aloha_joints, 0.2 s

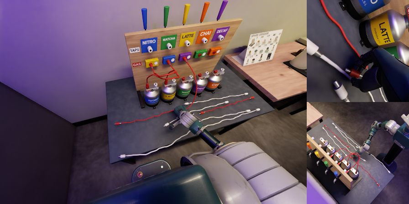R joints -20 38 -9 114 -2 -54 18, 401 -315 19, 6 -39 -92, 99 14 1, 16, tips 15 31 124, 24 62 126, 6 62 125, -10 40 66, -22 39 59. Torso joints 731. Base. Head -16 56. Camera 119 -24 720, 54 -15 -83, -28 -96 0
[-0.345, 0.658, -0.159, 1.987, -0.037, -0.950, 0.312, 0.17, 0.015, 0.031, 0.124, 0.024, 0.062, 0.126, 0.006, 0.062, 0.125, -0.010, 0.040, 0.066, -0.022, 0.039, 0.059, 0.731, 0.000, 0.000, 0.000, -0.283, 0.978]

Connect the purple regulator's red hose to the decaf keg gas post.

[-0.347, 0.657, -0.159, 1.988, -0.033, -0.946, 0.314, 0.00, 0.015, 0.035, 0.124, 0.024, 0.057, 0.126, 0.006, 0.062, 0.125, -0.010, 0.041, 0.066, -0.021, 0.039, 0.059, 0.731, 0.000, 0.000, 0.000, -0.283, 0.977]
